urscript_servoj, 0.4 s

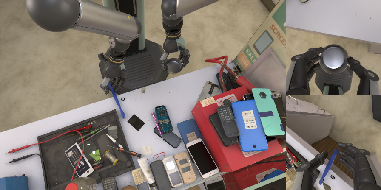R joints 95 6 -142 119 -70 -28 83, 406 -210 -10, 30 -37 -88, -44 76 -47, 26, tips 0 -23 145, 23 21 147, 0 21 147, -23 21 147. L joints 87 15 -126 124 -69 -42 -65, 387 97 -4, 35 3 -94, 10 -100 1, 71, tips 0 46 145, 23 -34 146, 0 -42 147, -23 -37 147. Torso joints 711. Camera 784 -180 772, -36 11 -93, 32 95 -1
servoj([1.6580, 0.1084, -2.4722, 2.0835, -1.2258, -0.4921, 1.4558]) # right
rq_move(202) # right
set_thumb([0.000, -0.023, 0.145]) # right
set_index([0.023, 0.021, 0.147]) # right
set_middle([0.000, 0.021, 0.147]) # right
set_ring([-0.023, 0.021, 0.147]) # right
servoj([1.5145, 0.2556, -2.1966, 2.1672, -1.2062, -0.7285, -1.1314]) # left
rq_move(112) # left
set_thumb([0.000, 0.046, 0.145]) # left
set_index([0.023, -0.034, 0.146]) # left
set_middle([0.000, -0.042, 0.147]) # left
set_ring([-0.023, -0.037, 0.147]) # left
set_torso([0.711])

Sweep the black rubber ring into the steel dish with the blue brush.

servoj([1.6325, 0.4337, -2.3073, 2.1284, -1.1581, -0.5262, 1.3283]) # right
servoj([1.5221, 0.2537, -2.1967, 2.1732, -1.2086, -0.7232, -1.1243]) # left
rq_move(142) # left
set_thumb([0.000, 0.037, 0.145]) # left
set_index([0.023, -0.032, 0.146]) # left
set_middle([0.000, -0.031, 0.146]) # left
set_ring([-0.023, -0.033, 0.146]) # left
set_torso([0.709])
